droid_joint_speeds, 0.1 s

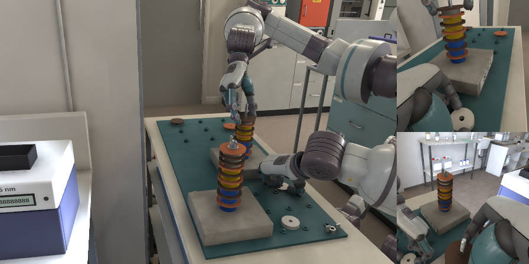R joints 12 113 28 122 105 -37 44, 666 -259 178, -6 42 -91, 99 13 -1, 35, tips 23 19 153, 22 94 155, 9 55 81. L joints 110 30 -74 96 108 -65 -11, 664 -100 8, -40 -12 -91, -22 97 -3, 20, tips 25 -30 133, 25 -85 135, 8 -54 83. Torso joints 273. Camera 1363 349 506, -60 -70 -39, -77 64 3

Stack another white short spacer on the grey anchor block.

[0.00, 0.00, 0.00, 0.00, 0.00, 0.00, 0.00, 0.63, -0.003, -0.019, 0.000, 0.004, 0.026, 0.000, 0.000, 0.000, 0.036, 0.00, 0.00, 0.00, 0.00, 0.00, 0.00, 0.00, 0.96, 0.000, 0.000, 0.000, 0.000, 0.000, 0.000, 0.000, 0.000, 0.000, 0.000]
